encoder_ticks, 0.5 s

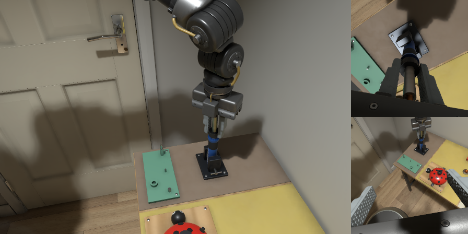R joints 106 32 -62 138 -65 2 -48, 396 -15 500, 24 73 -64, 96 -26 6, 110. L joints 94 33 -126 61 -61 18 17, 623 409 134, 0 0 -100, 96 -27 0, 27. Torso joints 811. Camera 682 -83 586, -24 73 -64, 96 29 -3
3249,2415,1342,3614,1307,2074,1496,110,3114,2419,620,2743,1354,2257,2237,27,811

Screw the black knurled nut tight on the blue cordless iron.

3248,2416,1342,3614,1308,2074,1495,110,3119,2419,612,2750,1361,2257,1508,0,811
